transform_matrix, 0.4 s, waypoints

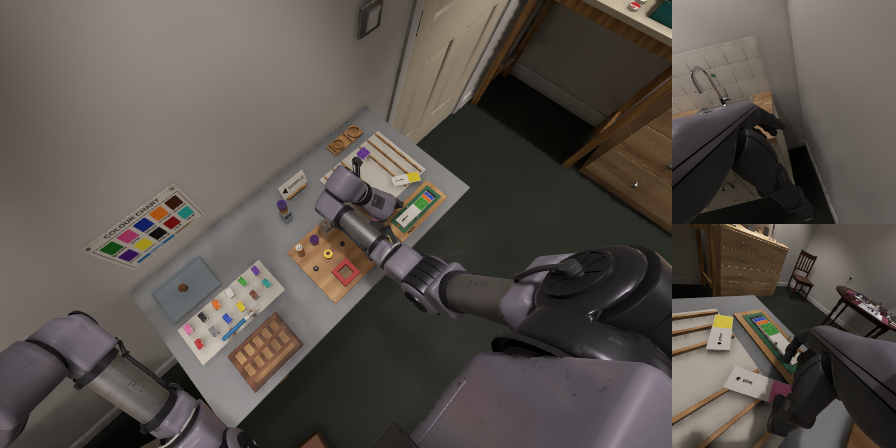R 374 -407 49, 10 -19 -98, -89 -46 0, 29, tips 15 17 108, 24 77 110, 5 44 74, -11 40 66, -27 37 59. L 509 394 335, 40 14 -91, 12 -99 -10, 96, tips 15 12 123, 26 -105 124, 5 -106 125, -16 -106 122, -40 -102 103. Base. Camera 200 -40 887, 26 -26 -93, -71 -71 0
right matrix: 0.453 -0.886 0.097 0.374 -0.866 -0.464 -0.189 -0.407 0.213 0.002 -0.977 0.049; gripper: 0.029; thumb: 0.015 0.017 0.108; index: 0.024 0.077 0.110; middle: 0.005 0.044 0.074; ring: -0.011 0.040 0.066; little: -0.027 0.037 0.059
left matrix: 0.910 0.124 0.397 0.509 0.073 -0.988 0.139 0.394 0.409 -0.098 -0.907 0.335; gripper: 0.096; thumb: 0.015 0.012 0.123; index: 0.026 -0.105 0.124; middle: 0.005 -0.106 0.125; ring: -0.016 -0.106 0.122; little: -0.040 -0.102 0.103
base: 0.000 0.000 0.000

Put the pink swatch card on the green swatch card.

right matrix: 0.442 -0.891 0.104 0.375 -0.872 -0.454 -0.184 -0.406 0.211 -0.009 -0.977 0.009; thumb: 0.015 0.016 0.108; index: 0.023 0.077 0.110; middle: 0.005 0.043 0.074; ring: -0.012 0.040 0.065; little: -0.027 0.038 0.059
left matrix: 0.910 0.124 0.397 0.509 0.073 -0.987 0.140 0.394 0.409 -0.098 -0.907 0.335
